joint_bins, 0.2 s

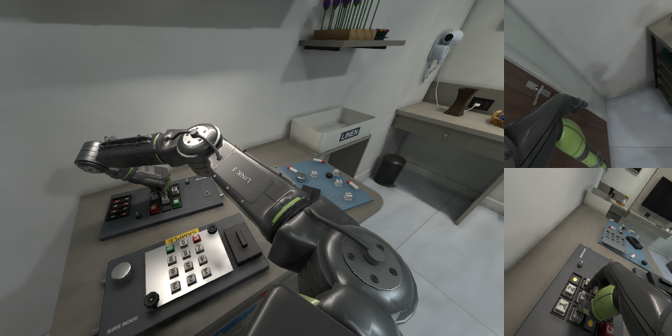R joints 98 16 -114 49 83 -107 154, 602 -278 48, 18 -11 -98, -52 -85 0, 6, tips 15 32 124, 16 60 125, 7 45 63, -10 42 56, -22 41 51. L joints 16 87 23 111 88 -92 19, 386 445 226, 0 0 -100, -100 0 0, 96, tips 15 12 123, 21 -106 124, 4 -106 125, -13 -107 122, -28 -104 102. Torso joints 291. Base. Head -54 35. Camera 73 -70 476, 48 -66 -58, -81 -58 0

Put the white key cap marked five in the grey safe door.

129 130 128 131 128 128 129 0 128 128 128 128 128 128 128 128 128 128 128 128 128 128 128 128 128 128 128 128 128 128 255 128 128 128 128 128 128 128 128 128 128 128 128 128 128 128 128 128 128 128 128 128
